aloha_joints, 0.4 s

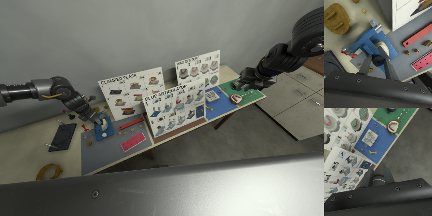R joints 130 62 -125 128 -78 -5 -4, 464 -434 342, 32 -14 -94, -40 -91 0, 26. L joints 91 49 -120 102 -61 -5 -68, 475 377 113, 0 0 -100, -50 -87 0, 36. Torso joints 890. Base. Camera 121 -6 724, 56 -5 -83, -9 -100 0
[1.588, 0.854, -2.100, 1.785, -1.064, -0.094, -1.187, 0.33, 2.277, 1.076, -2.183, 2.233, -1.368, -0.089, -0.072, 0.24, 0.890, 0.000, 0.000, 0.000]

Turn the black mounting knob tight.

[1.565, 0.866, -2.051, 1.784, -1.096, -0.102, -0.672, 0.33, 2.280, 1.075, -2.182, 2.234, -1.370, -0.087, -0.070, 0.24, 0.889, 0.000, 0.000, 0.000]
